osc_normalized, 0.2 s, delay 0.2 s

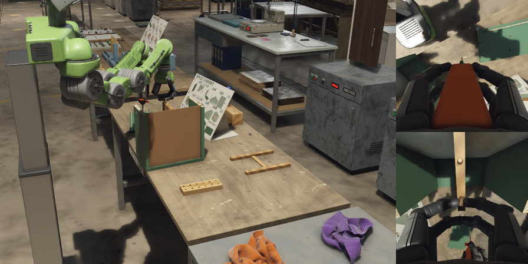R 497 259 293, -2 0 -100, -100 -8 2, 3, tips 18 -10 130, 18 9 130, -18 5 129, -18 -5 129. L 443 501 242, 0 0 -100, 43 90 0, 35, tips 20 24 145, 18 -27 146, -18 -24 145, -18 26 146. Base. Camera -37 -1735 988, 31 87 -39, 94 -33 0

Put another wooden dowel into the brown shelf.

[-0.005, 0.001, -0.027, 0.000, 0.000, 0.000, 1.00, 0.000, 0.000, 0.000, 0.000, -0.006, -0.007, 0.000, 0.000, 0.000, 0.000, 0.007, -0.007, 0.000, 0.000, 0.000, 0.000, 0.000, 0.000, 0.68, 0.000, 0.000, 0.000, 0.000, 0.000, 0.000, 0.000, 0.000, 0.000, 0.000, 0.000, 0.000, 0.000, 0.000, 0.000]
